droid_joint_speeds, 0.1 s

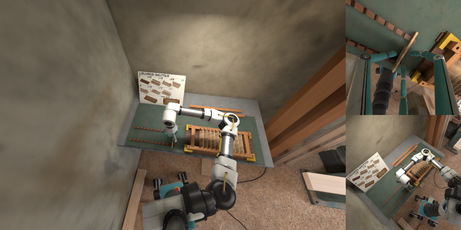R joints 87 38 -82 108 -95 100 0, 452 -94 77, -3 -8 -100, -35 -93 9, 46, tips 0 -29 199, 26 15 200, -26 15 199. Torso joints 290. Base. Camera 118 -21 999, 49 -11 -86, -21 -98 0

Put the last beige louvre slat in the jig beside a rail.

[-0.05, -0.01, -0.03, -0.01, -0.06, -0.05, -0.01, 0.74, 0.000, 0.000, 0.000, 0.000, 0.000, 0.000, 0.000, 0.000, 0.000, 0.000, 0.000, 0.000, 0.00]
